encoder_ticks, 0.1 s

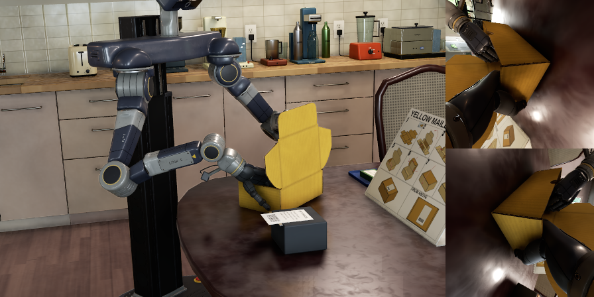R joints 56 34 -80 102 46 -58 -77, 517 -102 772, 67 -9 -74, -1 99 -13, 5, tips 12 36 123, 21 56 124, 4 56 124, -12 56 121, -28 57 109. L joints 59 42 -86 104 48 -56 -70, 514 115 782, 66 11 -74, -1 99 14, 7, tips 15 -35 124, 19 -57 124, 5 -57 124, -13 -55 120, -28 -58 109. Torso joints 485. Base. Camera 1572 -1429 1368, -66 71 -24, 74 67 -4
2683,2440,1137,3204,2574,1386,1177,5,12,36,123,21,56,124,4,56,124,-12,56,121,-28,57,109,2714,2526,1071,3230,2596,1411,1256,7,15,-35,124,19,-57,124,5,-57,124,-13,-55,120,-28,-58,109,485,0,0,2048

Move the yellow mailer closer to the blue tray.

2690,2427,1123,3194,2562,1399,1165,0,17,53,117,20,49,121,4,55,123,-12,56,121,-28,57,109,2720,2527,1071,3235,2603,1414,1248,13,14,-33,123,19,-62,124,5,-61,124,-13,-60,120,-28,-63,109,484,0,0,2048
